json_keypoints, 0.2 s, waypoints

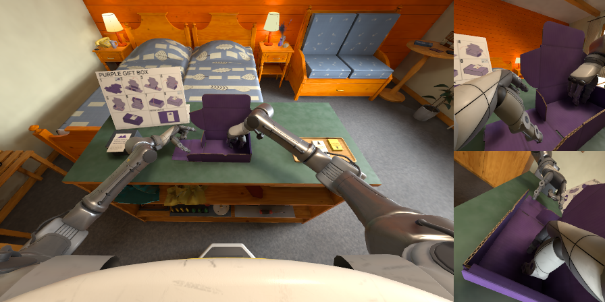R 634 -46 19, 0 -3 -100, 11 99 -3, 13, tips 15 30 134, 16 70 135, 7 47 80, -11 43 71. L 635 173 71, 14 -70 -70, -92 17 -36, 66, tips 10 5 134, 17 -107 136, 7 -47 80, -11 -43 71. Base. Head 0 52. Camera 142 -2 629, 61 0 -80, 0 -100 0
{"right": {"points": [634.7, -42.6, 139.1, 632.5, -62.4, 19.7, 636.1, -30.1, 18.7], "thumb": [15.1, 29.9, 134.3], "index": [16.4, 70.1, 134.9], "middle": [6.9, 47.2, 80.4], "ring": [-11.1, 43.0, 71.2]}, "left": {"points": [618.4, 257.3, 154.7, 596.0, 180.0, 55.9, 674.9, 165.8, 86.4], "thumb": [9.5, 4.8, 134.1], "index": [16.5, -107.2, 135.7], "middle": [6.9, -47.1, 80.2], "ring": [-10.8, -43.5, 71.2]}, "base": [0.0, 0.0, 0.000], "head": [-0.002, 0.909]}

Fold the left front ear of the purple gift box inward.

{"right": {"points": [635.2, -42.0, 127.4, 631.8, -68.1, 8.6, 636.5, -27.7, 6.6], "thumb": [15.5, 30.2, 133.9], "index": [13.4, 87.0, 137.0], "middle": [6.8, 46.9, 80.0], "ring": [-11.1, 43.5, 70.7]}, "left": {"points": [609.8, 243.4, 171.6, 589.7, 178.6, 65.9, 654.6, 156.4, 93.0], "thumb": [11.5, -4.2, 134.1], "index": [16.5, -98.2, 135.7], "middle": [6.9, -47.1, 79.4], "ring": [-10.8, -42.9, 71.7]}, "base": [0.1, 0.1, 0.000]}
